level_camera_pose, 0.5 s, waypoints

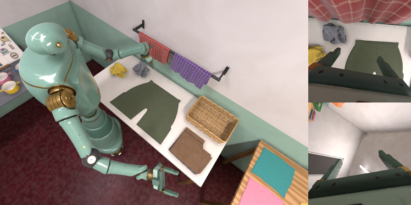R 159 854 36, 84 -45 -30, -5 -63 77, 110. L 8 967 976, 23 95 21, 66 1 -75, 110. Base. Camera 1288, 5 86 51, 100 -6 0
R540713259584455470495437577110 L502742494523595521566501425110 B500500500

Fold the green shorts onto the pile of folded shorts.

R539721270596506528476571567110
